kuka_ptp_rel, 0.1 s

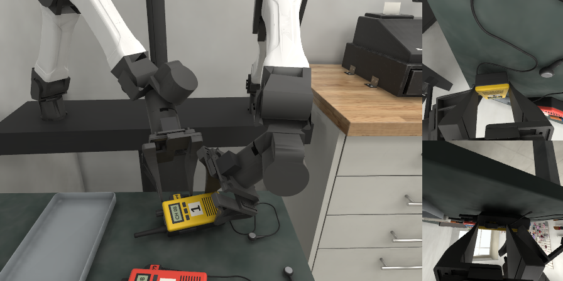R joints 51 32 109 -8 120 25, 430 47 46, 79 18 -59, -22 98 1, 54. L joints 12 46 78 54 44 -57, 461 119 33, -13 -70 -70, 91 20 -36, 58. Camera 885 62 393, -88 10 -46, 10 99 2

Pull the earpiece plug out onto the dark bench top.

R: PTP_REL {A1 0.00, A2 0.19, A3 -0.01, A4 -0.40, A5 -0.10, A6 0.00}
R: GRIP(54.0)
L: GRIP(47.6)
